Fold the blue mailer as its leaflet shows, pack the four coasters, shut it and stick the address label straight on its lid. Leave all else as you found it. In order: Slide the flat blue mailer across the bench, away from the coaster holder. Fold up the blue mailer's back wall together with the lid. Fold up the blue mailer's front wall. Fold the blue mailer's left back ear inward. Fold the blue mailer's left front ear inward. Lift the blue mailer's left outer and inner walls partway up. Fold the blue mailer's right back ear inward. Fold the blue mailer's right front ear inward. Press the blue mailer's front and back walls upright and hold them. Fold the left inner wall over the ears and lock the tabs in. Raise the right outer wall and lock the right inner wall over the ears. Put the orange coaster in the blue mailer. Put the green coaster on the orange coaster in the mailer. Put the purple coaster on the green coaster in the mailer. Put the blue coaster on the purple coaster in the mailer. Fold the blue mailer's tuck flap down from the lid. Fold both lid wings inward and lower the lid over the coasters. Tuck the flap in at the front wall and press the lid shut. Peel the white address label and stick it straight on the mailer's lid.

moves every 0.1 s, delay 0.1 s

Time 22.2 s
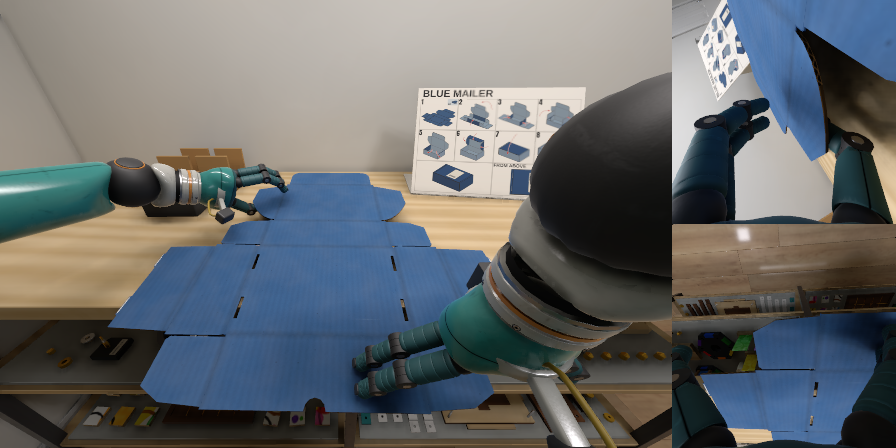C530 R534560283504600509400503502126t500398626i512601629m488602629e605489271 L468548366576532557451585518032t500525645i512476646m488476646e403516262 E500530

R499471521502501499500m500501500 L500500500
R500480530513501498500
R500489535520501497500
R500494536523501497500
R500495537524501497500m500499500
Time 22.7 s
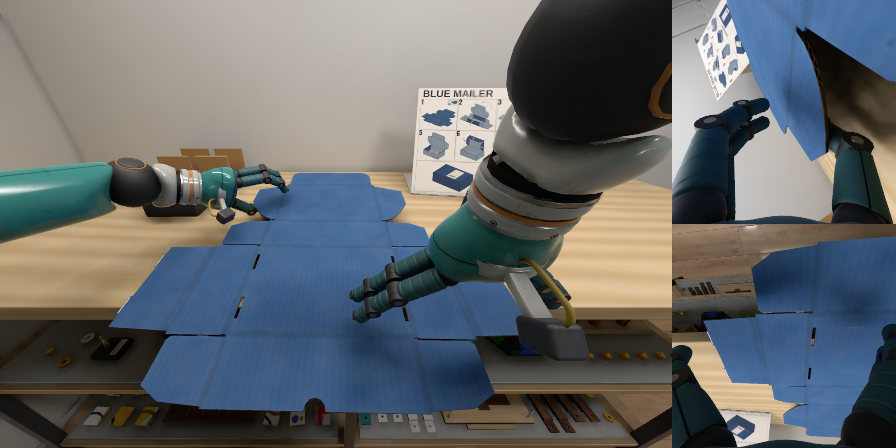C530 R535552299508594534400507505126t500398626i512601629m488603629e603483274 L468548366576532557451585518032t500525645i512476646m488476646e404516263 E500530

R500497535525501498500e493503503
R500501532524500498500
R500511525522500499500
R500521517519500499500
R500523508512500500500
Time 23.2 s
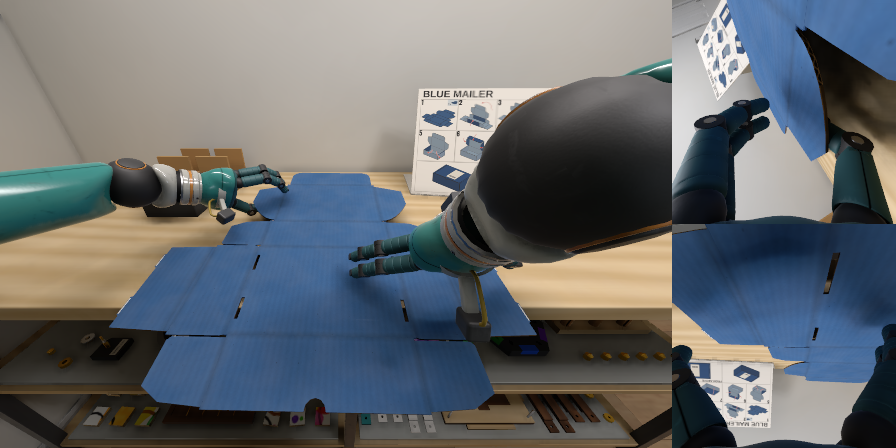C530 R535555315512572568401508509126t500398626i512601629m488602629e599490274 L468549366576532557451585518032t500525645i512476646m488476646e404516262 E500530

R499519502
R500513500
Ri500501499
R501507499499500497500 Lt500498500
Ri500501499
